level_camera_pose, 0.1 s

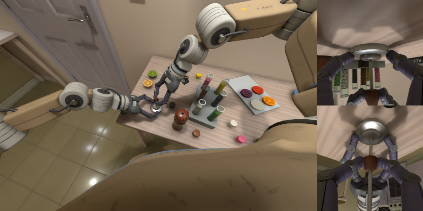R -8 393 266, -47 87 -14, 30 0 -95, 15, tips 0 -15 145, 0 16 146. L -22 453 261, 75 61 24, -29 -1 96, 50, tips 0 33 146, 0 -33 146. Base. Head -18 59. Camera 470, 0 86 51, 100 0 0
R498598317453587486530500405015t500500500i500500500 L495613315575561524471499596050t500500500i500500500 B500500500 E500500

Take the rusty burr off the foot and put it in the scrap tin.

R498587317453587485530500405000t500530482i500456470 L494614315575562523470500596035t500499500i500503500 E500499
